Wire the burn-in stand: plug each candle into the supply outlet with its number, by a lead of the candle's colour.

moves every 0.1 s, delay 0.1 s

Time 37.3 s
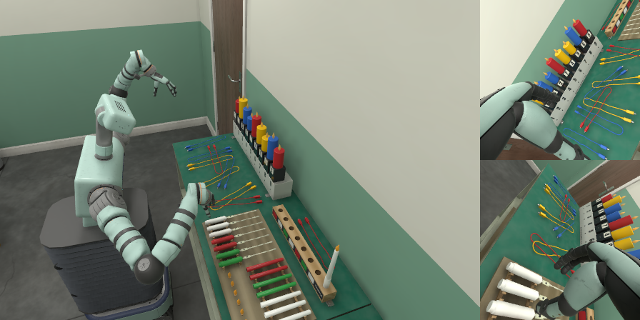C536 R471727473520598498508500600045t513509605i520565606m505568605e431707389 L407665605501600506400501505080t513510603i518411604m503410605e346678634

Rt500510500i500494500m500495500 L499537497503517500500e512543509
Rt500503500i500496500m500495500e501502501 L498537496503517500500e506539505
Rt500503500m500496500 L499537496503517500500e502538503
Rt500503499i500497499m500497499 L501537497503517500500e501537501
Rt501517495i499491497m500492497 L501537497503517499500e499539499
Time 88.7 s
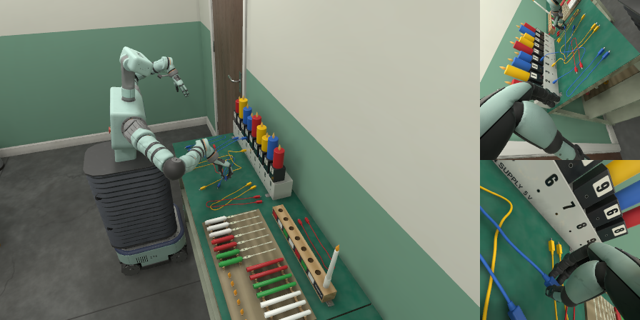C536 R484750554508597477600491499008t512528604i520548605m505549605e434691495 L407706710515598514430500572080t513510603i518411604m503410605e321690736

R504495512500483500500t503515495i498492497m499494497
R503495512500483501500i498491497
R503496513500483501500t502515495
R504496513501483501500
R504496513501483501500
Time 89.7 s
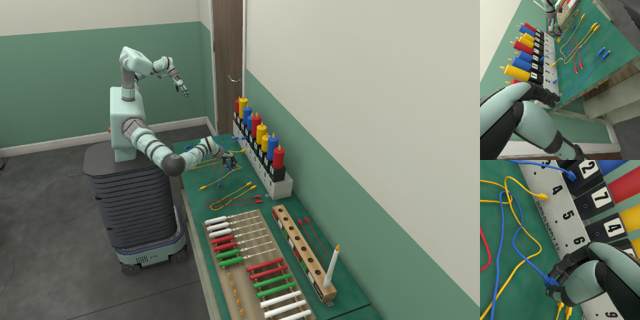C536 R489747569518597485580494559007t512529604i520547605m505549604e434687494 L407706710515598514430500572080t513510603i518411604m503410605e321690736

R504496512500483500500
R504496513499483500500t503512496i498493497
R503496513499483501500t502509497i499494497m500497498
R503496512500483501500t502507498i499495498m500498499
R504496512500483500500t502507498
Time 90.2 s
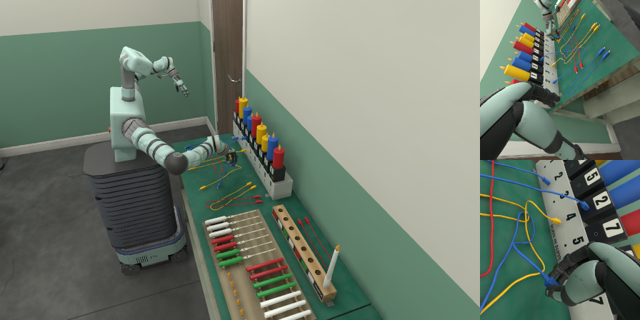C536 R491745576521597490557496582008t512528604i520547605m505549605e436686497 L407706710515598514430500572080t513510603i518411604m503410605e321690736

R504495512499483500500t502509497m500497499
R503495512499483500500t502511497i499493498
R503496513500483500500t502510497
R504496513500483500500m500496498
R504495512499483500500t502511497i498493497
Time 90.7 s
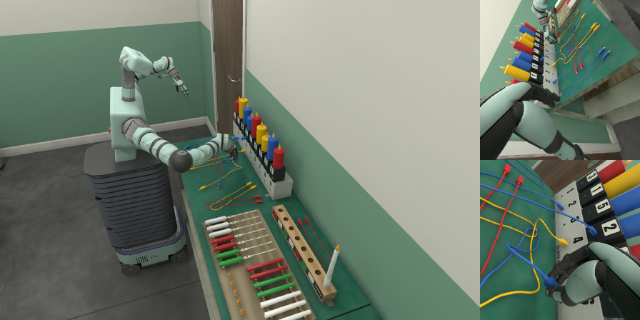C536 R494744583522597497528497596008t512528604i520547605m505550605e440687501 L407706710515598514430500572080t513510603i518411604m503410605e321690736

R504495512499483500500
R504496513499483500500t502512496i498493497
R504496513499483500500
R503497512499483499500
R504498512500483499500
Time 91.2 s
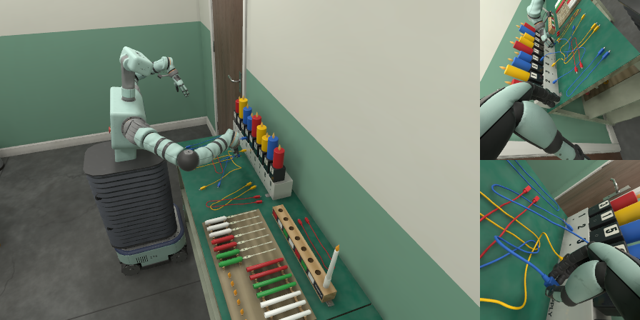C536 R497742591522598502496499600008t512528604i520547605m506549605e446691508 L407706710515598514430500572080t513510603i518411604m503410605e321690736

R504503512500484500500t503513496i498492497m499495498
R505512512499485500500
R507519510499488499500
R509522508500493499500
R509519505500497500500
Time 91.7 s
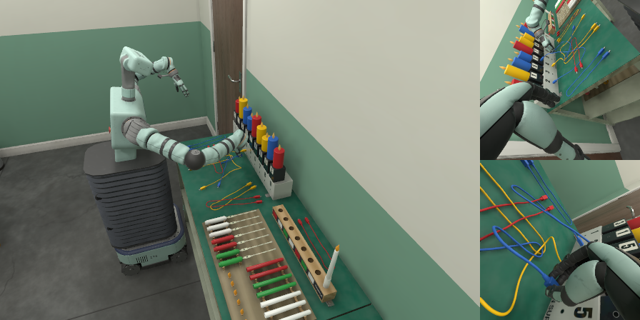C536 R500749597521597507469500595008t512528604i519547605m505549605e451698519 L407706710515598514430500572080t513510603i518411604m503410605e321690736

R506513502
R503506501t502511497i499492497m500497499
R501501500t502509497i499493497m500498499
hold
Ri499494498
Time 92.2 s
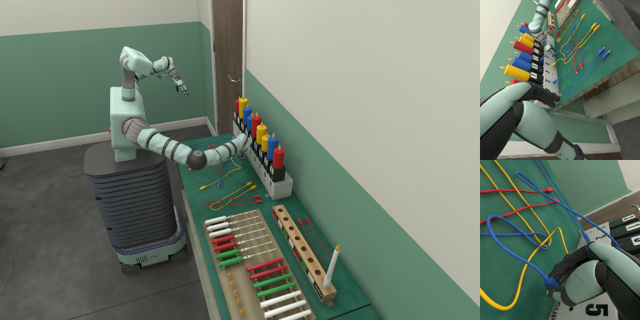C536 R503754599521597507468500595008t512528604i519547605m505549605e452702524 L407706710515598514430500572080t513510603i518411604m503410605e321690736

Rt502511497i499494498m500497499
R502498500500501500500t503514496i499492497m500495498
R506498502500502500500
R508498504500503500500
R509498504500504500500t502512496
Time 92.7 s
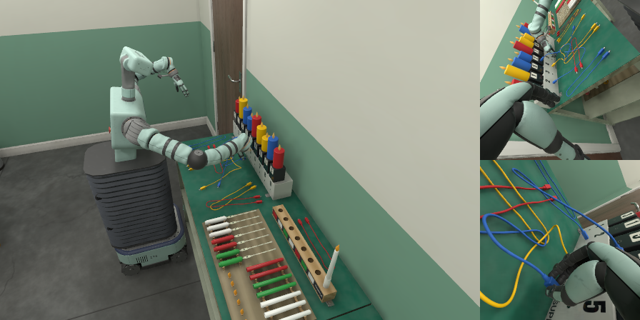C536 R505754599521598507470500595008t512528604i520547605m505549605e453702525 L407706710515598514430500572080t513510603i518411604m503410605e321690736

R508498504t502510497m500496499
R506498502500501499500t502509497i498493497m500497499
R505498501t503514495i498491496m499494497
R503498501t503516494i498490496
R503498501500499500500t503517494
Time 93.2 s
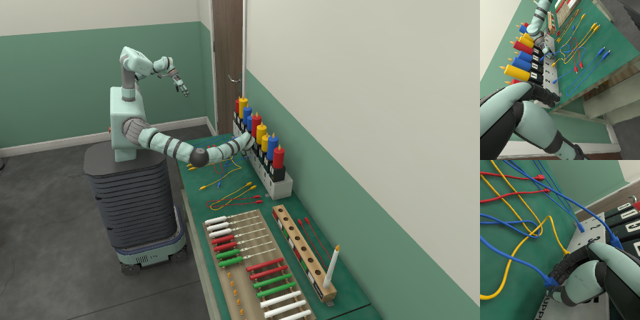C536 R509754601522597506473500596007t512528604i520547605m505549605e454702530 L407706710515598514430500572080t513510603i518411604m503410605e321690736

R503498500500497500500
R503499500500496500500t502519493i497489495m500493497
R502499500t502521492i497488495m500492497
Rt502523490i497486494m500491496
hold
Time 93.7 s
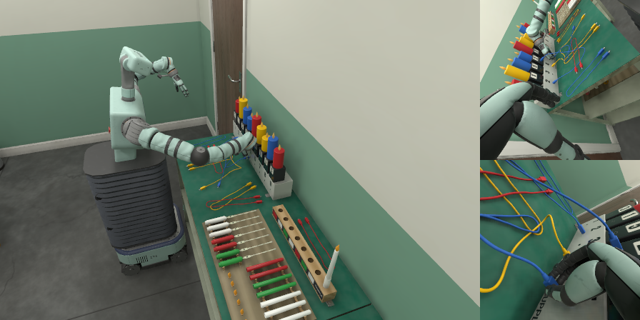C536 R510754601521598507469500595007t513528604i520547605m505548605e455703532 L407706710515598514431500572080t513510603i518411604m503410605e321690736

Rm499492496
Rt503534482i494482490m499487493
R498499499t505540475i493478487m498483490
Rt505541474i493477487m498482490
R500498500
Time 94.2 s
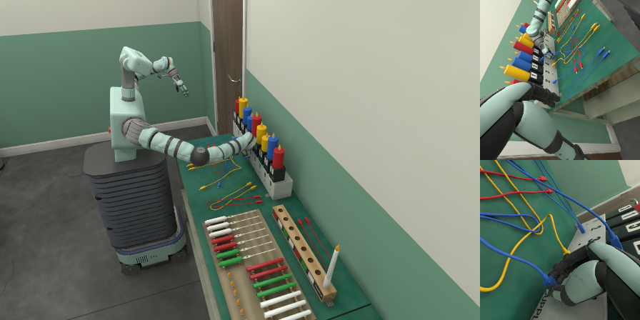C536 R510754601521597507469500595006t513529604i520546605m507548604e455703532 L407706710515598514430500572080t513510603i518411604m503410605e321690736

R502498501500499500500t505538478i495478489m497484492
R504499501500496500500t506540475i495476487m498482490
R505499500501494498500
R506499500502494496500
R506500501502496495500
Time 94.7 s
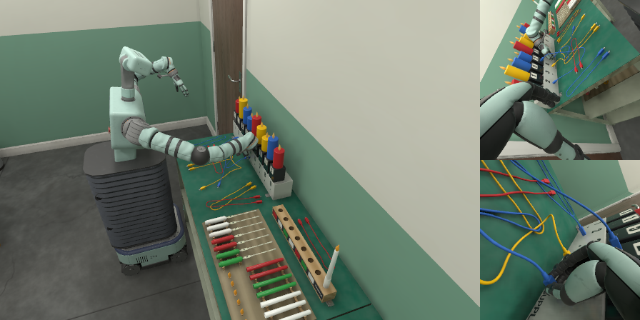C536 R511754601522597509463500593006t514529604i520547605m506548605e455703534 L407706710515598514431500572080t513510603i518411604m503410605e321690736

R507500501501498497500
R506499500501499498500i494475485
Rt504540473i495477488m498481488
R505500500500500500500
hold
hold
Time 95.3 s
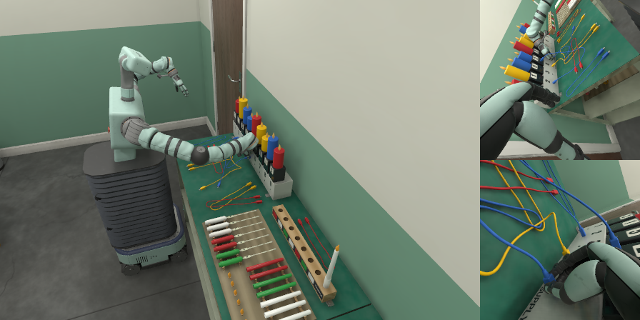C536 R513754602526596511460500592005t516530604i521548606m506548605e455704535 L407706710515598514431500572080t513510603i518411604m503410605e321690736

R500499499e501496499
R497498499e500496495
R497498499e500498496
hold
hold
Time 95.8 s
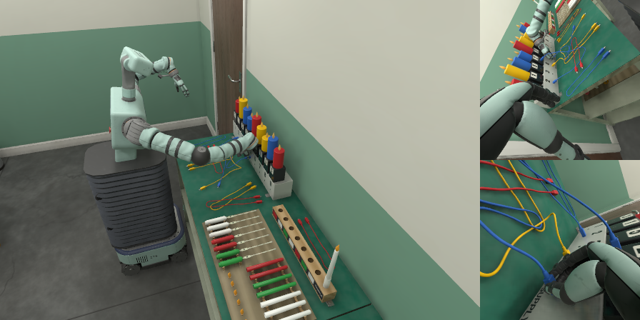C536 R512754602526596511460500592005t515530604i521548606m506548605e455703533 L408706710514598514430500572080t513510603i518411604m503410605e321690736

Rt504538476i495478489m498482489
Rt503533482i496481491m498486491
Rt503531484i496483492m499487492
Li501500500m501500500
Li502500500
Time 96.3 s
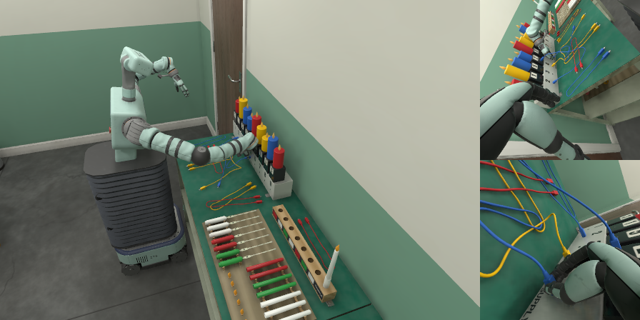C536 R512754602526596511460500592006t515530604i518548606m508548605e455703533 L407706710515598514430500572080t513510603i518411604m504410605e321691736

Lm502500500
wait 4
R498498499t503525489i499487495m497489494 L503502493500498500500t500498501i500505501m500503500
Rt501509497i500495498m499496498 L508506486500494499500t500492501i500511501m500508500
R498498499t500499500i500501500m500501500 L516510476500490499500t500488501i500514501m500512500
L521514469499487499500t500488501i500512500m500512500
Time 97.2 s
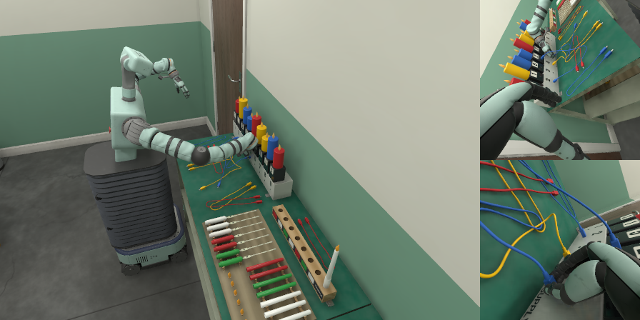C536 R512754602526596511460500592007t515529605i519548606m507548605e455703532 L409708707514598514427500569080t513509604i520417605m505414605e322689736

R498497499i499501500 L520514470499488498500i500511500m500512500
R497495499t500500499i499501500m501501500 L517512474499490498500t500495499i500511500m500512500e521465501
R497494498t500497500i499505500m501505500 L514510477499491498500t500497498i500511500m500512500e527487503
R494489497t499494500i501506500m500507500e500499500 L517513475499489498500t500493499i500512500m500512500e542525508
R488481494t499495500m499506500e498492486 L523517468499486499500t500490500i500506500m500511500e562550508
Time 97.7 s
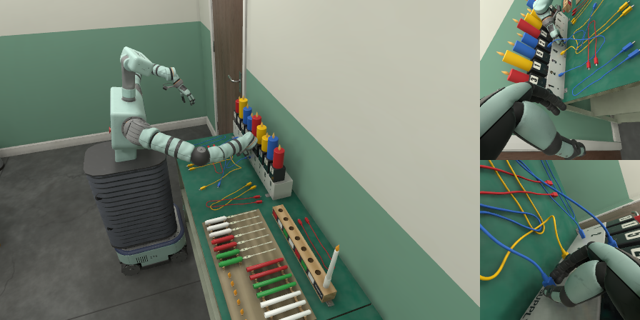C536 R511752601526596511460500592012t514526604i518551606m508551605e455702531 L420715693512598517415502552048t513495605i520435606m505433605e333674737

R482476488500503500500t499498500m499503500 L526518462500485498500t500489500i500505500m500505500e575551498
R476474480500505501500i501501499m499501500 L528518460500484498500t500489500m500504500
R473471474500507502500m498500500 L528516459500484498500t500500499i500503500
R470472469500509502500 L526517459501484497500t501486497i499509498m500509497
R469472468500509502500 L525518461501484497500t500498500i500501500m500501500
